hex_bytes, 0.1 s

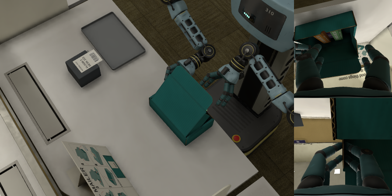R 65 1445 883, -78 4 -63, 63 2 -78, 0, tips 18 -6 130, 19 7 130, -19 7 131, -19 -6 130. L 243 1399 798, -59 66 -47, 48 -18 -86, 104, tips 18 60 131, 19 -59 131, -19 -60 131, -19 60 131. Base. Camera 2316, -1 87 49, 100 2 0

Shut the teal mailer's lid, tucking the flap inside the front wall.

8007FC7FF800800800FFF8008008008008008008008008008008008007977C479484B8B687B11D800800800800800800800800800800800800800800800
